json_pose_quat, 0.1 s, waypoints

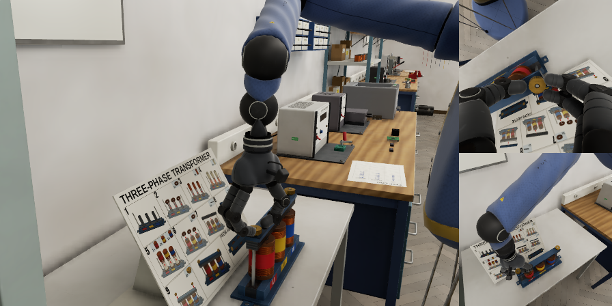R 478 214 165, -1 0 -100, 38 93 0, 27, tips 0 -26 158, 15 23 160, -15 24 161. Base. Camera 64 910 551, 55 -79 -26, -82 -57 1
{"arm": {"position": [0.478, 0.214, 0.165], "rotation": [0.003, -0.193, -0.981, 0.000], "gripper": 0.027, "thumb": [0.000, -0.026, 0.158], "index": [0.015, 0.023, 0.160], "middle": [-0.015, 0.024, 0.161]}, "base": [0.000, 0.000, 0.000]}

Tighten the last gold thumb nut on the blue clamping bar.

{"arm": {"position": [0.479, 0.213, 0.166], "rotation": [0.003, 0.212, -0.977, -0.001], "gripper": 0.030, "thumb": [0.000, -0.028, 0.158], "index": [0.015, 0.025, 0.160], "middle": [-0.015, 0.026, 0.161]}, "base": [0.000, 0.000, 0.001]}
